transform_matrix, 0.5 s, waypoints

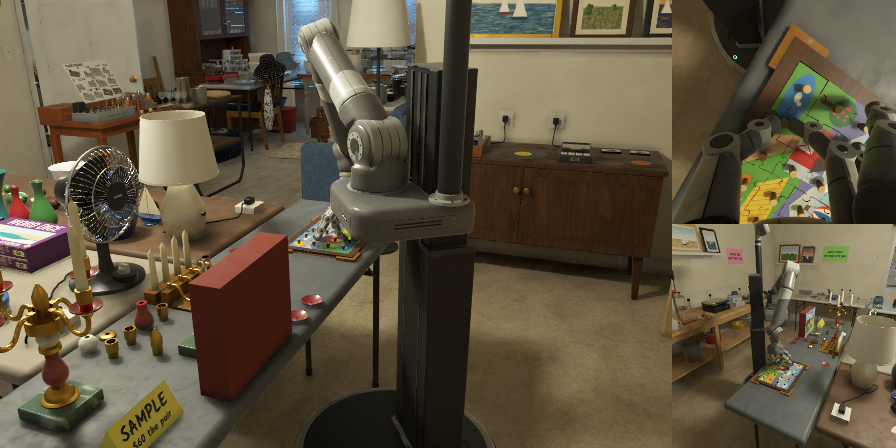R 26 -399 40, 6 25 -97, 99 -11 4, 7, tips 0 -16 176, 30 107 171, 0 14 178, -30 105 171. Base. Camera 480 1321 722, -22 -92 -34, -97 24 -2
matrix: 0.093 0.994 0.064 0.026 0.962 -0.106 0.250 -0.399 0.255 0.039 -0.966 0.040; gripper: 0.007; thumb: 0.000 -0.016 0.176; index: 0.030 0.107 0.171; middle: 0.000 0.014 0.178; ring: -0.030 0.105 0.171
base: 0.000 0.000 0.000

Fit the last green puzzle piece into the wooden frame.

matrix: 0.093 0.994 0.064 0.026 0.962 -0.106 0.250 -0.399 0.255 0.039 -0.966 0.041; gripper: 0.017; thumb: 0.000 -0.022 0.176; index: 0.030 0.107 0.170; middle: 0.000 0.019 0.179
base: 0.000 0.000 -0.001
